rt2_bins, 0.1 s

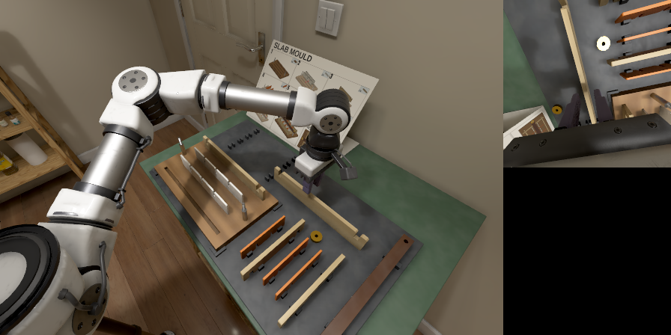R 751 -41 112, 0 1 -100, -100 -1 0, 26. Base. Camera 412 -240 596, 40 53 -74, 77 -64 -4

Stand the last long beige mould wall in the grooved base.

0 129 125 125 128 128 128 194 128 128 128
